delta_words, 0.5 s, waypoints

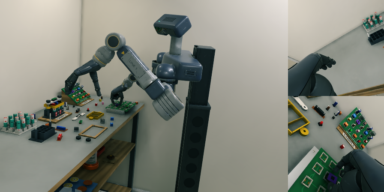R -129 602 1993, 6 98 18, -97 2 24, 14, tips 15 27 125, 16 68 125, 6 44 74, -10 40 66, -22 39 59. L -207 320 1172, 0 100 0, 100 0 -5, 96, tips 15 12 123, 21 -106 124, 4 -106 125, -13 -107 122, -28 -104 102. Base. Camera 650, 2 26 97, 100 -9 0

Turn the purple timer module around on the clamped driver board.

R down 4 tipaway 0 open 1t500499500i500500500m500500500r500500500l501500500 L right 0 B500500500
